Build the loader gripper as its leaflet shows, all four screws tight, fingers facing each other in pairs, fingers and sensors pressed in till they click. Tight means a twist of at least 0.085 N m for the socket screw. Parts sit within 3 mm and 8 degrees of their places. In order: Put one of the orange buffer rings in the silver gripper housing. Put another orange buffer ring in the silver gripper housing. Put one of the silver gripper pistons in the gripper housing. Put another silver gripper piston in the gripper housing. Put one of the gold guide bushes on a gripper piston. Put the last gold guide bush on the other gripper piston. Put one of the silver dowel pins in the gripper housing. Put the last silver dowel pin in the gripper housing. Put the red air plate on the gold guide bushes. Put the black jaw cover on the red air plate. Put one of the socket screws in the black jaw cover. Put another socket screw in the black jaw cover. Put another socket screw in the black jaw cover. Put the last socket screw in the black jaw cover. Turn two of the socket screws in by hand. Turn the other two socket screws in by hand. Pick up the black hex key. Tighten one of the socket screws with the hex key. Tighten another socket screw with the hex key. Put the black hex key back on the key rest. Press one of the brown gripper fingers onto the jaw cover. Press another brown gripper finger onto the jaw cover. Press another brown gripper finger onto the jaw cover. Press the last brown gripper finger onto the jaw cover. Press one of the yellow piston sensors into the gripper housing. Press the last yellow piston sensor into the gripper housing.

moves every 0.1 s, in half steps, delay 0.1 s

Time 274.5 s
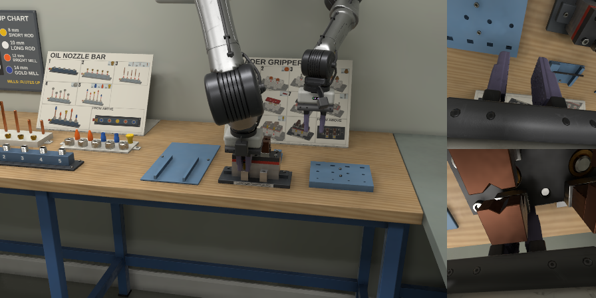C520 R513630558504598521598500481011e504556472 L561606570500600500402500519029e590521635

R498520499
hold
R500516497
R500506497
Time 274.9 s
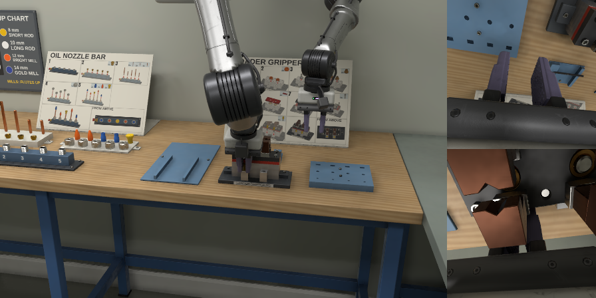C520 R513630558505597522598500481011e503555472 L561606569500600500402500519029e590521635

R500498497
R500496497
hold
hold
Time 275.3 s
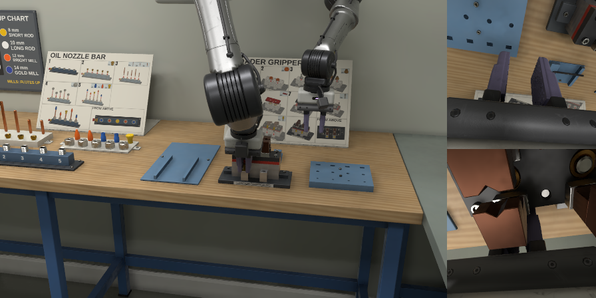C520 R513630558504598521598500481011e503556472 L561606570500600500402500519029e590521635

hold
R500500500
hold
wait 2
R500500500500500500510
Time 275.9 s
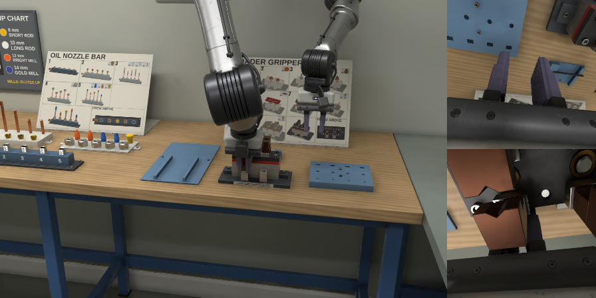C520 R513630558504598521598500481011e503556473 L561606570500600500402500519029e590521635

hold
hold
hold
hold
hold
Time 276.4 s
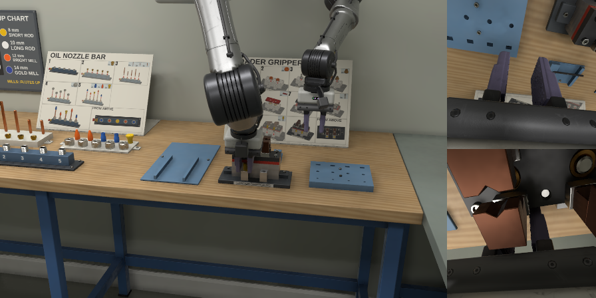C520 R513630558504598521598500481021e503556473 L561606570500600500402500519029e590521635

R500494497
R499476494
R499452492
R499424492497500500500
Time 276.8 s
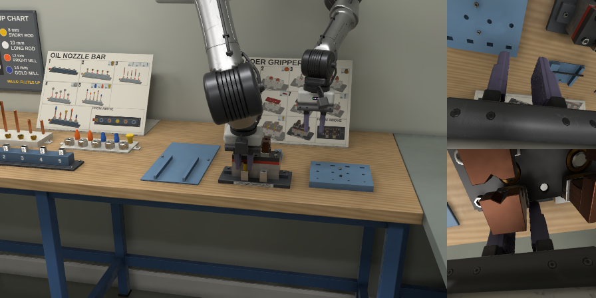C520 R513626557504598521598500481021e503555471 L560606570500600500402500519029e590521635

R505410509492500501500
R517416549485500503500
R529446586481500505500e567548602
R534494606479500504500e568554630
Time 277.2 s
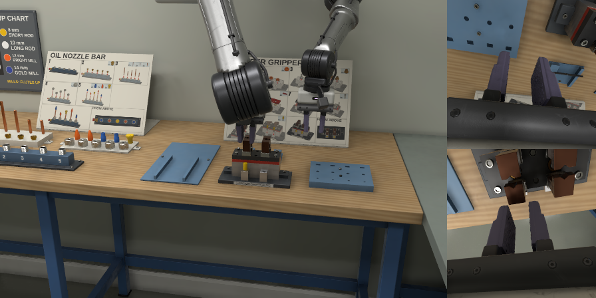C520 R515608563503599513598500481021e508555473 L560606569500600500402500519029e590521635

R530538595482500504500
R517568556488500503500
R505574522492500501500
R501500508500500500500 L501500508
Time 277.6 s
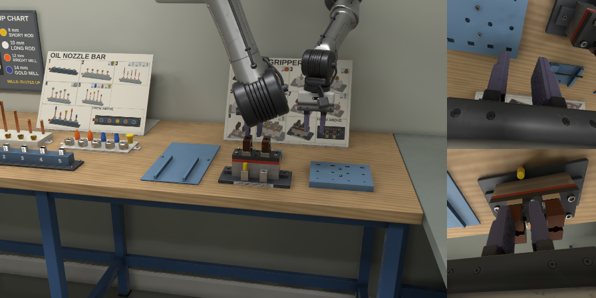C520 R519612577499600500598501481021e518563496 L560606569500600500402500519029e590520635

R501500508
hold
hold
hold
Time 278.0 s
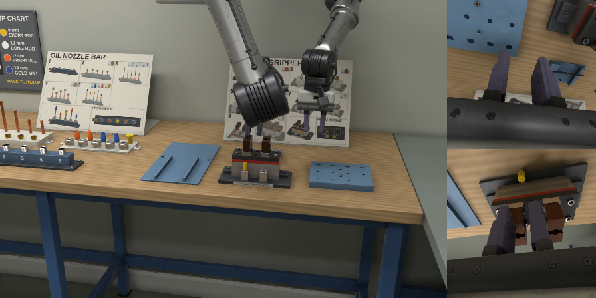C520 R520612578499600500598501481021e518564497 L561606570500600500402500519029e590521635

R498486499
R500470497
R502452481
R505442461 L497502500500500500503
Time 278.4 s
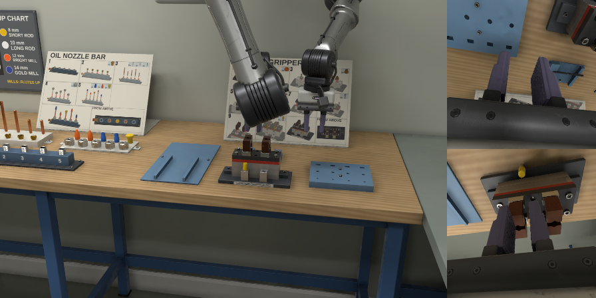C520 R519607578499600500598501481021e518563496 L561606570500600500402500519029e590520635

R506456425 L485506506499502502500
R506476395500500500500 L468512518496506502500
R506490380 L440522531492514504500
R507498378e465424383 L414532544488522506500
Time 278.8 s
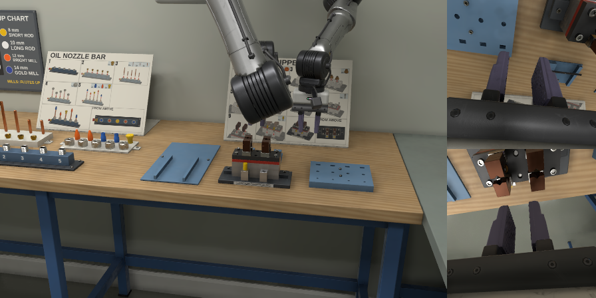C520 R521599559499600501598501481021e517557481 L556608572499600498403500523033e590522637

R507500381e460416389 L397538553484528508500
R507500381e453414399 L391544557482532506500e454570565
R507500381e445410408 L402548550483530505500e438584576
R506500383501500498500e442406418 L419548538488522506500e443568557
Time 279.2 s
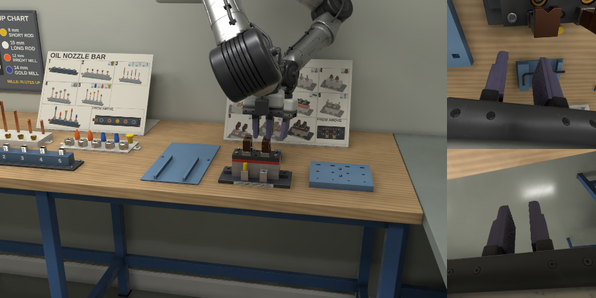C520 R523599533499600501598501481021e508539456 L533617584492599487410499544032e583533647

R509500379 L452542518492512504500e456548534
R509500382498500499500 L480534502497506500500e464536523
R508500399 L494520501498502499500
R506502418
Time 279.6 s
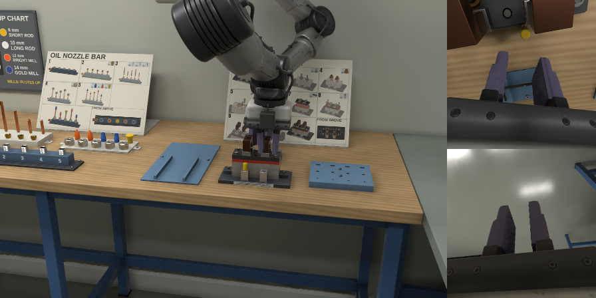C520 R524598507500600501598500481021e495518441 L524625587489598483414500551032e572545656

R505500443
R503500464
R502500484
R501500496
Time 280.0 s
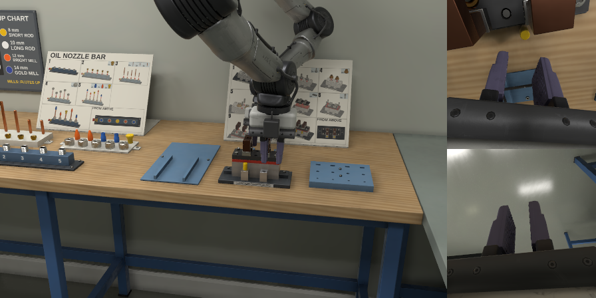C520 R525599496500600501598500481021e489509437 L524625587490598482414500551032e571546657

hold
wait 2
L496508492
L492518484502500501500
L489532481
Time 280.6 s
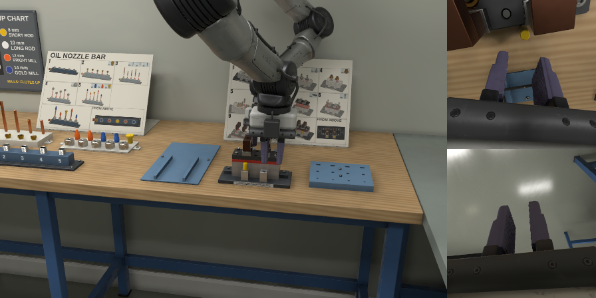C520 R525599496500600501598500481021e488508437 L524626587490598482414500551032e571547656

L491538485
L495532491
L498520496
hold
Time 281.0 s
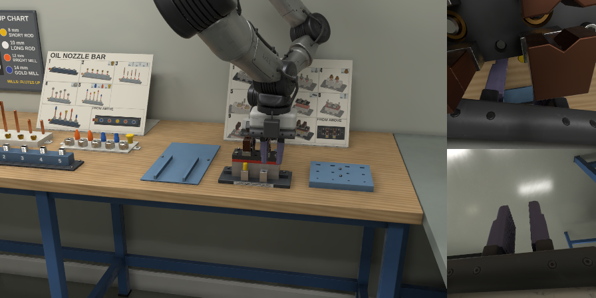C520 R525599496500600501598500481021e488509437 L522633584489598483414499551032e568550652

L500502500
hold
hold
L500500500500500500467
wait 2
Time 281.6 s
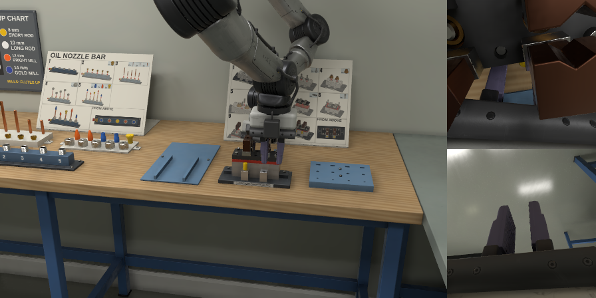C520 R525599496500600501598500481021e488509437 L522634583489598483414500551032e567551652

hold
hold
hold
hold
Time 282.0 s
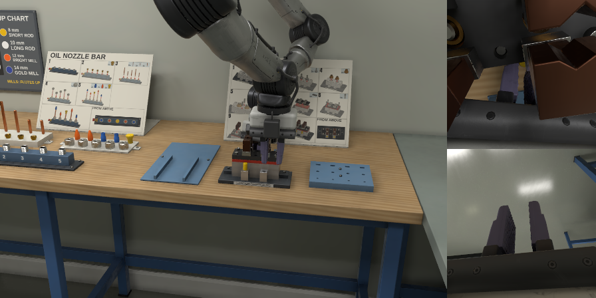C520 R525599496500600501598500481021e488509437 L522634583489598483414500551011e567551652

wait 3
L500482503
L502460507500498500500
L505438507503480502500
L506424505509458505500e507488526
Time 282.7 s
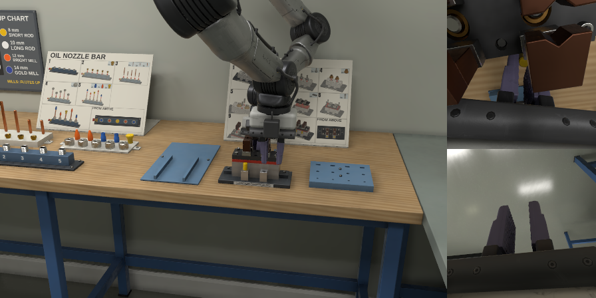C520 R525599496500600501598500481021e488508437 L522630584489598483414500551011e569549653

L503422502513440506500e497498523
L502428497515428507500e484510520
L502436491515422507500e474520513
L503442487516422505500e470524502
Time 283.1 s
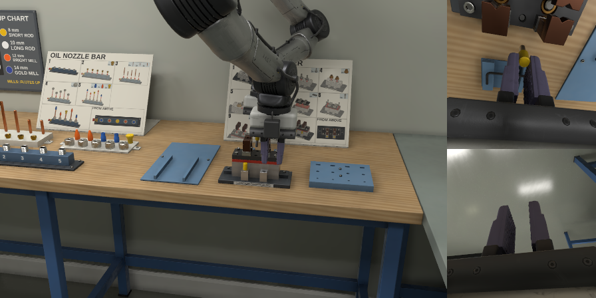C520 R525599496500600501598500481021e488509437 L523613585491599487401493510011e568549659

L501448483516422502500e469528491
L500452477514422501500e466532481
L501460470513420500500e461536472
L500466464511420499500e457536464
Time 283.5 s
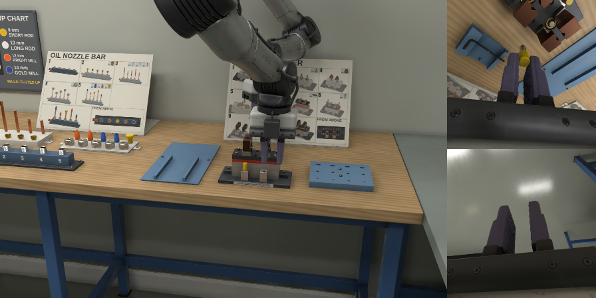C520 R525599496500600501598500481021e488509437 L524601581494600494413492452011e561555658

L499474459512422497500
L499480456511422496500
L499488453509422495500
L499494453511422493500
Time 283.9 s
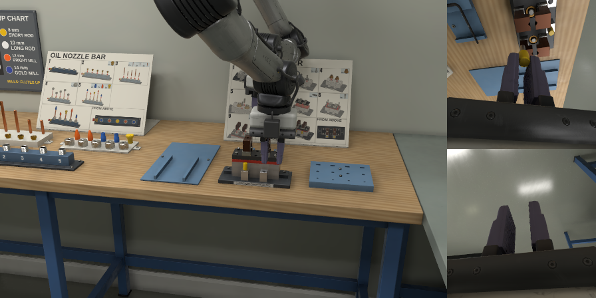C520 R525599496500600501598500481021e488509437 L524595572497600501456499410011e551563648

L499500453509422492500e447524445
L498506450507422491500
L500512452509424489500
L499520453507424488500e458510447
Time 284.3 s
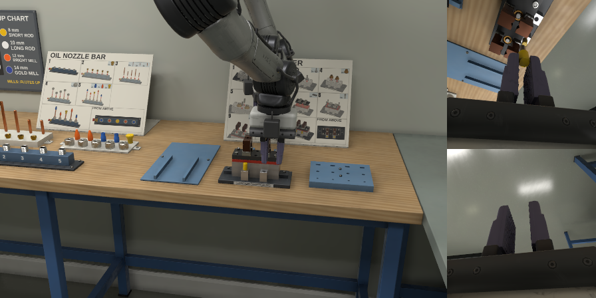C520 R525598496500600501598500481021e488508437 L524595562500600508515507401011e538569636

L501532457506422487500e464506456
L503544467505422484500e452508464
L500558477505424484500e442510477
L501568488504428482500e444508487
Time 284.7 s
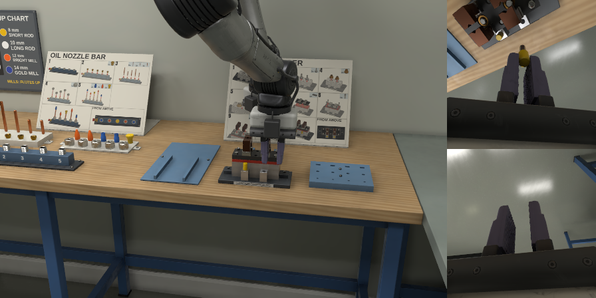C520 R525598496500600501598500481021e488509437 L524602553504599515569508428011e527571626

L503574502501440486500e454508500
L503574512501456488500e455508508
L504558518501478493500e456508511
L503536515e463506511
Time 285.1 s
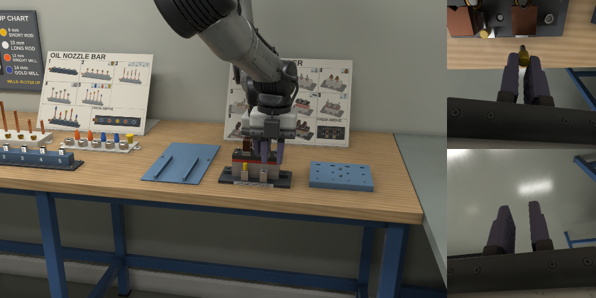C520 R525599496500600501598500481021e488509437 L524618552506598520594501466011e516573625

L503520510e473504509
L501510506500500500500e482502504
Le490500500
hold
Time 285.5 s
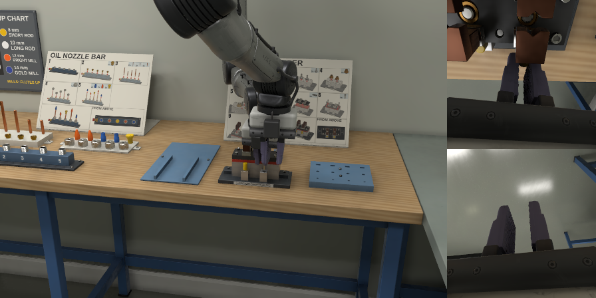C520 R525599496500600501598500481021e488509437 L525623555506598520595500469011e510574626

hold
L502500501
L503504502
L504506501
L503508500497500500500
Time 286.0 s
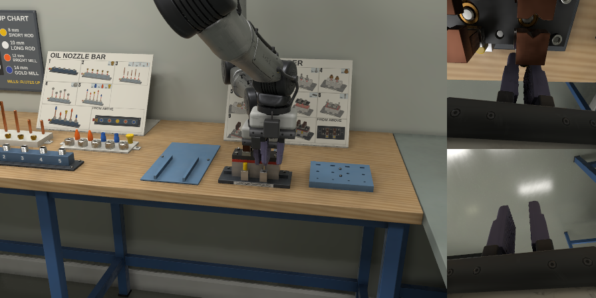C520 R525599496500600501598500481021e488508437 L525623555506598520595500469011e509574626

L500508500
L499508502500500500500
L500512500
L500516500
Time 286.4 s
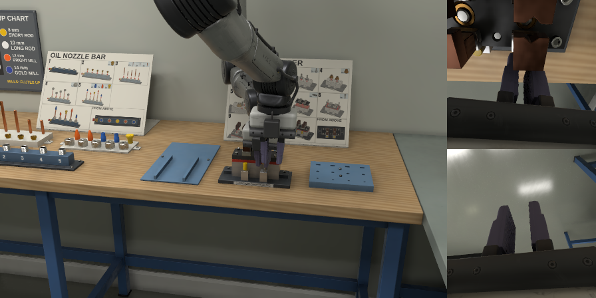C520 R525599496500600501598500481021e488508437 L525624555506598519595500469011e509574626

L500500500
hold
hold
hold
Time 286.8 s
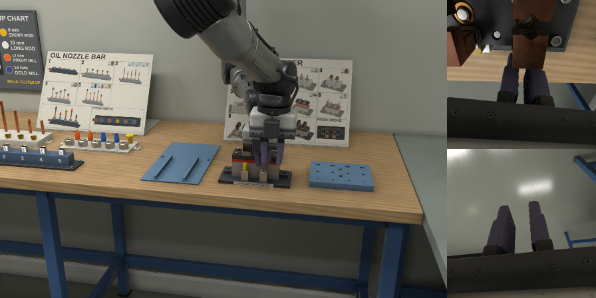C520 R525599496500600501598500481021e488509437 L525625555506598519595500469011e509574626

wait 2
L499498502
L499496502
L499496502
hold
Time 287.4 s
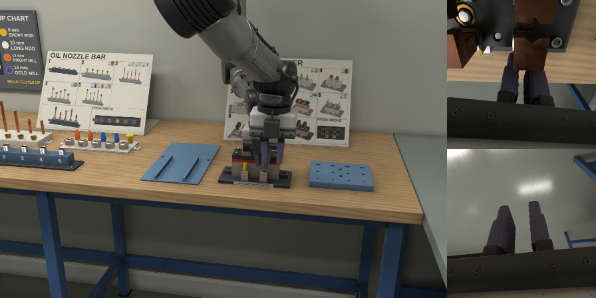C520 R525599496500600501598500481021e488508437 L525624555506598519595500469011e509574627

L500502500
L500504500
L500508500
L500510500
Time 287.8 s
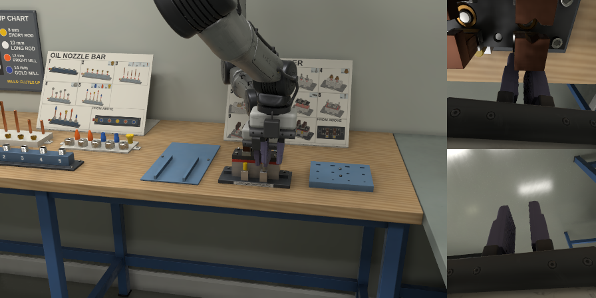C520 R525599496500600501598500481021e488508437 L525624555506598519595500469011e509574627

L500510500
L500510500
L500510500
L500510500
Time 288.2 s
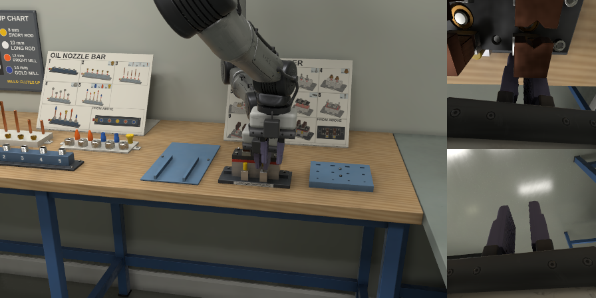C520 R525599496500600501598500481021e488508437 L525627555506598519595500469011e509574626

L500510500
L500510500
L500506500
hold
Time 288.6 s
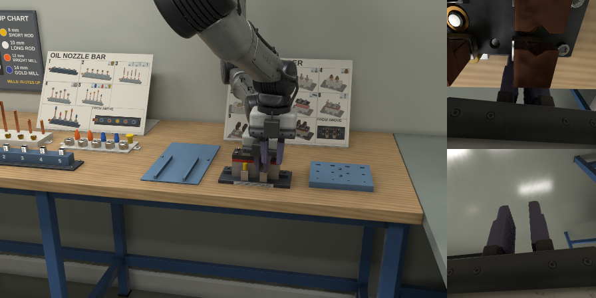C520 R525599496500600501598500481021e488508437 L525629555506598519595500469011e509574626

hold
L498508499
L498514499
L498516499
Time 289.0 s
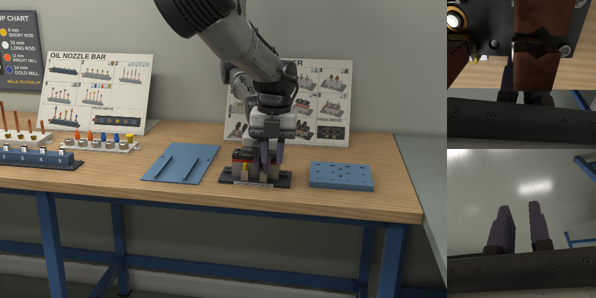C520 R525599496500600501598500481021e488508437 L525630555506598519595500469011e509574626

L500520500
hold
L500514500
L500504500
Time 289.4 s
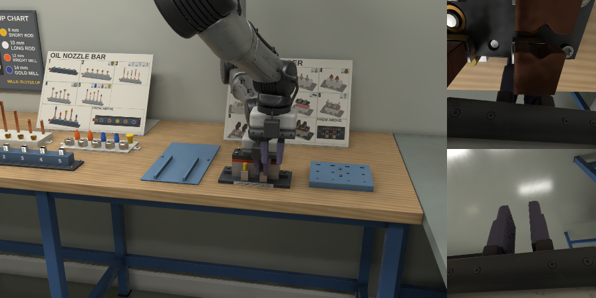C520 R525599496500600501598500481021e488508437 L525630555507598521595500469011e509573625

L500496500
L500494500
hold
hold
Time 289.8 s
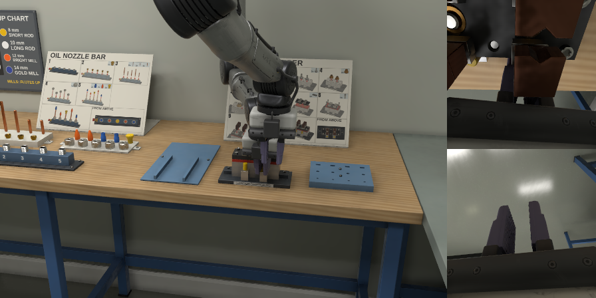C520 R525598496500600501598500481021e488509437 L525630555506598519595500469011e508574626

L500500500
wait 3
L500500500500500500510
hold
hold
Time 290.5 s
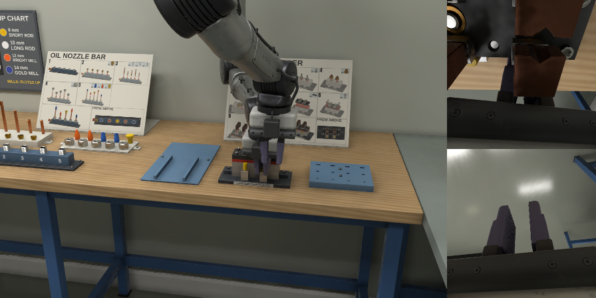C520 R525599496500600501598500481021e488508437 L525630555506598519595500469011e508574626

hold
hold
L498488499
L498472496500500500540
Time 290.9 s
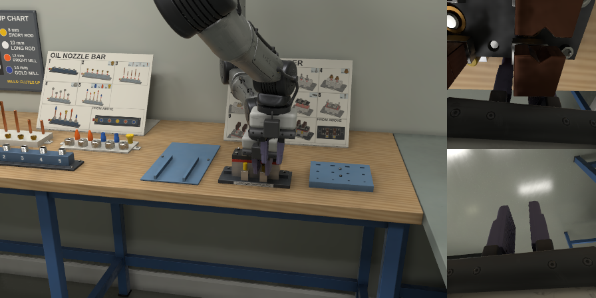C520 R525599496500600501598500481021e488508437 L525630555506598519595500469021e508574626

L495450491499500502540
L488430486496500502540
L477414484486500504540
L468404485479500507533e457502506
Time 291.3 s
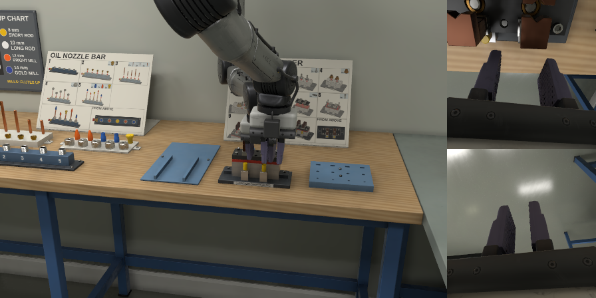C520 R525598496500600501598500481021e488508437 L523617553505599516595500468052e507574625

L467410490479500507500
L472424490483500505500
L481448492489500504500
L487468497493500502500
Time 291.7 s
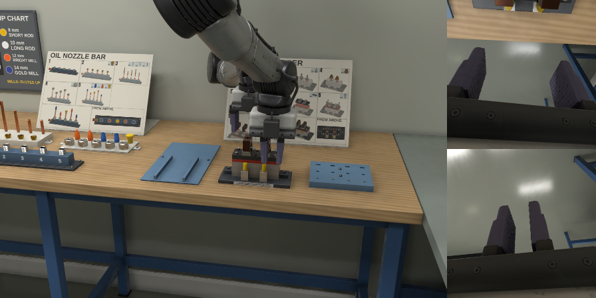C520 R525599496500600501598500481021e488509437 L516599550501600502595500468080e499574627

L493484499
hold
hold
L500500500
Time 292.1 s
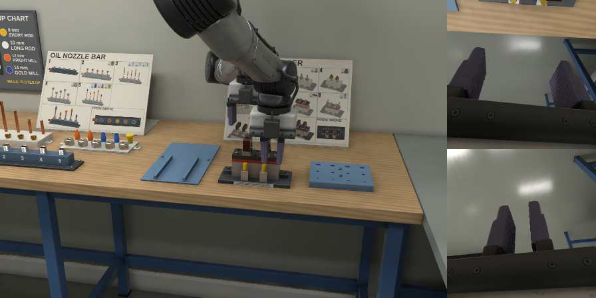C520 R525599496500600501598500481021e488509437 L515596550500600500595500468080e497574626

hold
hold
hold
hold
